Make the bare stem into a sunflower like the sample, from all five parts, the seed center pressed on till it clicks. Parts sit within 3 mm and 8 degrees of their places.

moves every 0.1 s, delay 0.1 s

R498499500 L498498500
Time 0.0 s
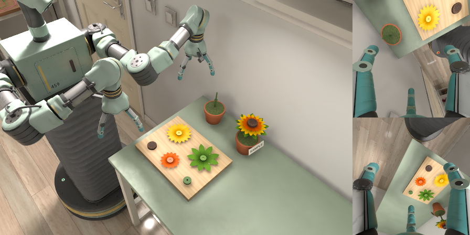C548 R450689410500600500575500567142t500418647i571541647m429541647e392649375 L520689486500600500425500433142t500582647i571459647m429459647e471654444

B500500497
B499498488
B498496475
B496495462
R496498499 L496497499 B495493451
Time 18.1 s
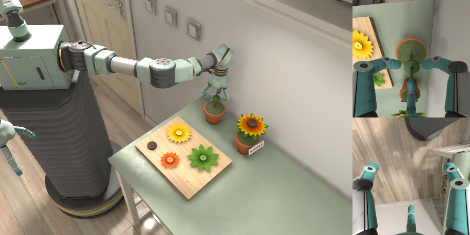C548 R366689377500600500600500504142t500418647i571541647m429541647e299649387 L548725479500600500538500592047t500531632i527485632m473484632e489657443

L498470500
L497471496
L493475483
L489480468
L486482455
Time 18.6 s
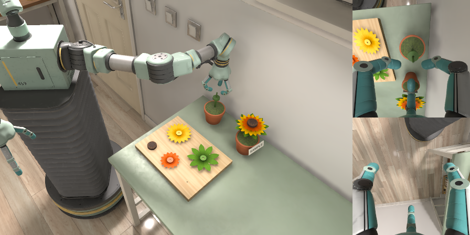C548 R366689377500600500600500504142t500418647i571541647m429541647e299649387 L547712477500600500538500592047t500531632i527485632m473484632e487651441

L484484448
L483491444
L482499444
L483511446
L484522449
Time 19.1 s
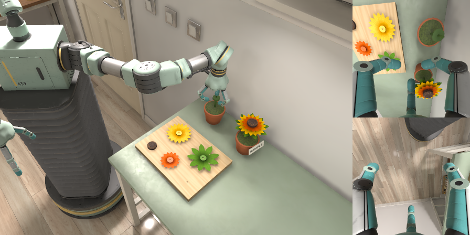C548 R366689377500600500600500504142t500418647i571541647m429541647e299649387 L541707453500600500538500592047t500531632i527485632m473484632e477649425

L486532454
L487539458
L487543461
L488545463e485535483
L488546465
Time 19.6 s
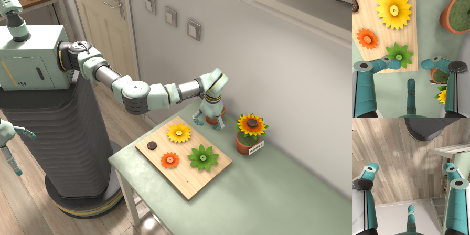C548 R366689377500600500600500504142t500418647i571541647m429541647e299649387 L535722432500600500538500592047t500531632i527485632m473484632e467662413

L489545468
L491541473
L493535478
L495527487
L496520493
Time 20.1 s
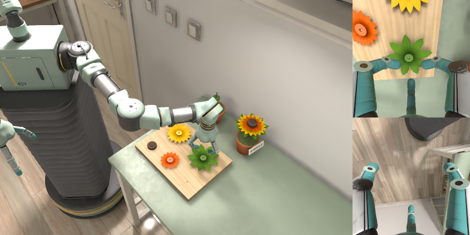C548 R366689377500600500600500504142t500418647i571541647m429541647e299649387 L531740418500600501538500592047t500531632i527485632m473484632e462677409

L497511498
hold
hold
hold
L500507501t500497500i497501500m503502500
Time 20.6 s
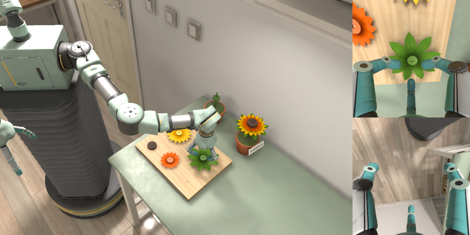C548 R366689377500600500600500504142t500418647i571541647m429541647e299649387 L530748415500600500538500592047t500531632i527485632m473484632e461681409

L500515500t500498500i496502499m503502499
L500522501t500492497i488507494m512507495
L500522500t500497500i498501500m501501500
L500517501t500500501i502499502m499499502
L499511501
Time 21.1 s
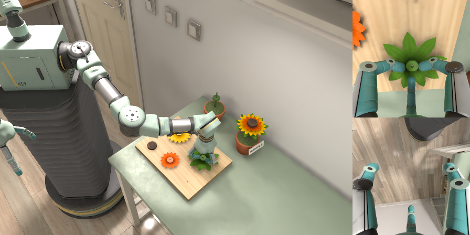C548 R366689377500600500600500504142t500418647i571541647m429541647e299649387 L531756415500600500538500592033t500526631i520488630m479488630e461686410

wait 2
Lm498499501
hold
Li502499501
Lt500496500i497501500m502501501
Lt500495500i496502500m503502501
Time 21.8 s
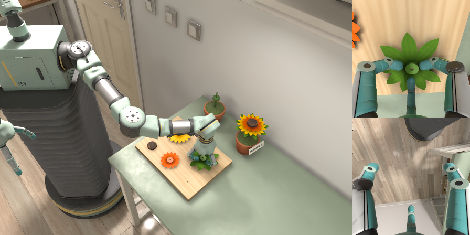C548 R366689377500600500600500504142t500418647i571541647m429541647e299649387 L531758415500600500538500592038t500527632i523487632m477487632e461688411

hold
Lt500497501i497502501m504502501
Lt500497501i497502501m504502501
Lt500502500i496502501
Li496503500m504502501
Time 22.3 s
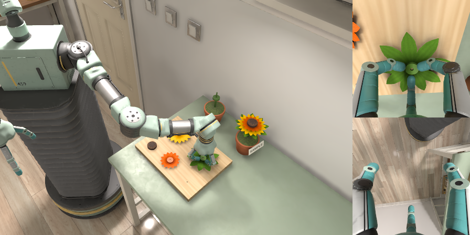C548 R366689377500600500600500504142t500418647i571541647m429541647e299649387 L531758415500600500538500592026t500522633i518489633m482489632e461688411

Li496503500m504502500
Li501500500m504502500
Lt500499500i499500499m500500499
Lt500495498i495502497m504502497
hold
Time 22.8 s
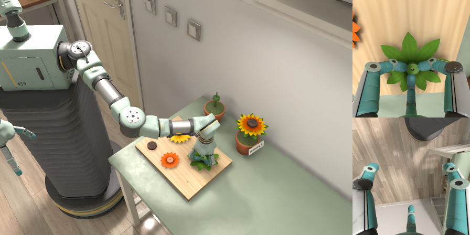C548 R366689377500600500600500504142t500418647i571541647m429541647e299649387 L531758415500600500538500592023t500524632i516492632m486492632e461688411

Lt500496499
L499495501i494503497m505503497
L499490501t500496499i493504497m506504497
L499481501t500496498i493504496m507504496
L499472502t500495497i492505495m508504495
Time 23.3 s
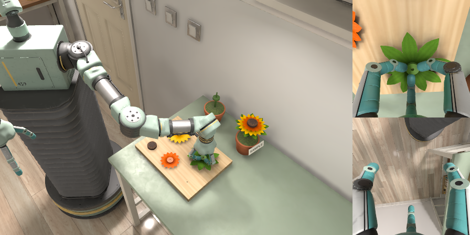C548 R366689377500600500600500504142t500418647i571541647m429541647e299649387 L531757415500600500538500592021t500522632i515491633m486492632e461688411

L500461505t500494497i491505494
L501453510m509505494
L503447518i490506493m510505493
L504444525
L506445532
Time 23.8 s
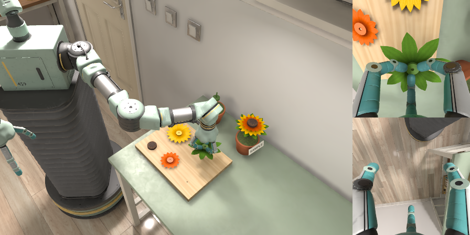C548 R366689377500600500600500504142t500418647i571541647m429541647e299649387 L532738419500600500538500592021t500522632i515491633m486492632e462676409

L507447536
L508450540t500492496i489507492m511506492
L509452542t500494497i490506493m510505494
L509457546
L510464548
